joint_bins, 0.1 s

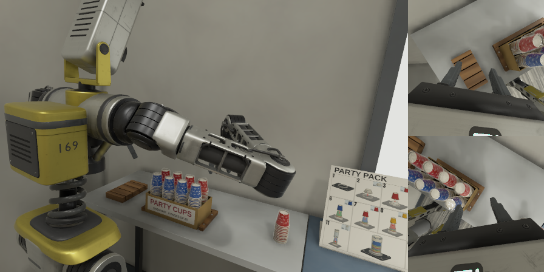R joints 51 61 -47 117 -102 81 -2, 434 -215 226, 25 31 -92, 77 -64 -1, 63. L joints 78 71 -88 125 -107 62 22, 416 227 198, 34 -23 -91, -57 -82 0, 63. Torso joints 468. Base. Camera -374 -617 555, 84 50 -22, 52 -85 7

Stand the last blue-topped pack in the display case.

done
